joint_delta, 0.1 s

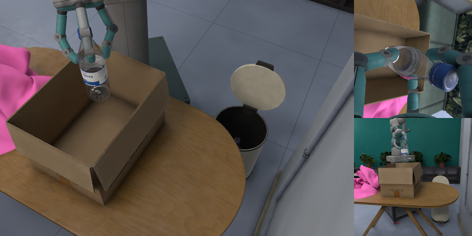R joints 17 -14 34 98 23 26 27, 591 -192 1007, 62 -2 -78, 36 -88 31, 60, tips 0 -39 179, 33 19 178, -37 20 178. Camera 1235 -194 1582, -56 20 -80, 30 95 4

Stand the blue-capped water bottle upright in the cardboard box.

R500505507500510489489485t499513495i493495498m513489494
